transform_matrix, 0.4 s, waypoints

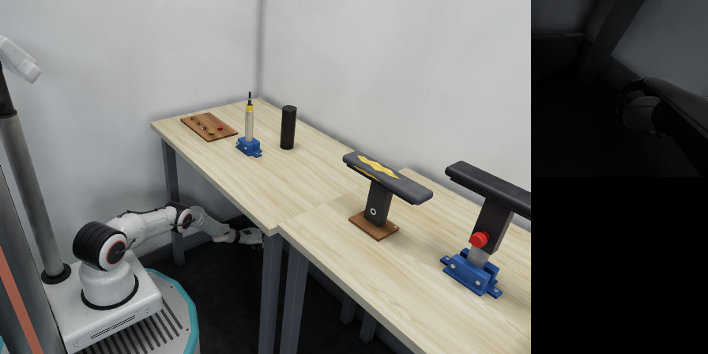R 830 276 -10, 28 -2 -96, 95 -10 28, 0, tips 46 111 134, 41 157 171, 7 57 91, -14 54 83, -31 54 77. Base. Camera -121 -982 1424, 53 66 -53, 80 -60 4
matrix: 0.105 0.954 0.282 0.830 0.994 -0.103 -0.023 0.276 0.007 0.283 -0.959 -0.010; gripper: 0.000; thumb: 0.046 0.111 0.134; index: 0.041 0.157 0.171; middle: 0.007 0.057 0.091; ring: -0.014 0.054 0.083; little: -0.031 0.054 0.077
base: 0.000 0.000 0.000

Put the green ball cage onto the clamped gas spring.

matrix: 0.114 0.959 0.261 0.806 0.993 -0.111 -0.028 0.269 0.002 0.263 -0.965 -0.015; thumb: 0.046 0.112 0.135; index: 0.040 0.153 0.173
